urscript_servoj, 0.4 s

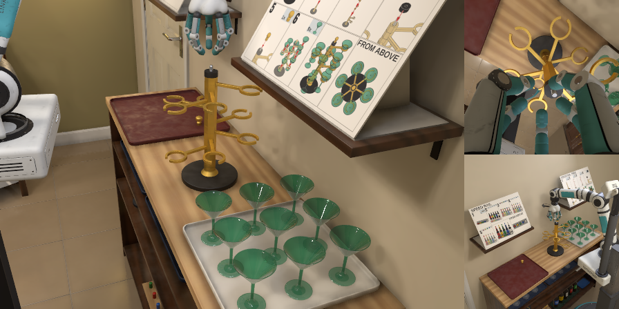R joints -17 14 89 -1 76 119, 571 155 1250, 2 -1 -100, -20 -98 1, 42, tips 0 -29 147, 27 -9 146, 17 23 146, -17 24 146, -28 -9 146. Torso joints 758. Base. Camera 351 -1014 1587, 21 85 -49, 97 -23 4
servoj([-0.3002, 0.2526, 1.5506, -0.0147, 1.3211, 2.0804])
rq_move(187)
set_thumb([0.000, -0.029, 0.147])
set_index([0.027, -0.009, 0.146])
set_middle([0.017, 0.023, 0.146])
set_ring([-0.017, 0.024, 0.146])
set_little([-0.028, -0.009, 0.146])
set_torso([0.758])
set_base([0.000, 0.000, 0.0000])

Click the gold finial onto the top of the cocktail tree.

servoj([-0.3751, 0.3183, 1.5683, -0.0069, 1.2415, 1.8841])
set_index([0.028, -0.009, 0.147])
set_middle([0.018, 0.023, 0.147])
set_ring([-0.017, 0.025, 0.146])
